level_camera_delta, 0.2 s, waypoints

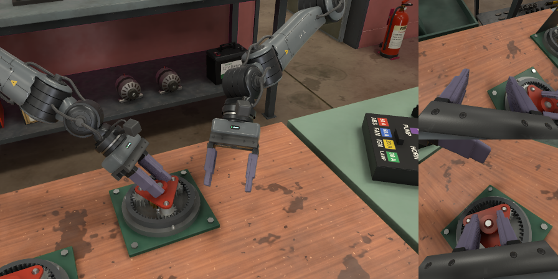R -106 578 614, 70 68 -20, -28 0 -96, 33. L 37 531 567, -16 67 -73, -98 0 22, 70. Base. Camera 658, 0 60 80, 100 0 0

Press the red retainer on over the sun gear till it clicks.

R501500500501500502490 L501499501500500500500 B500500500
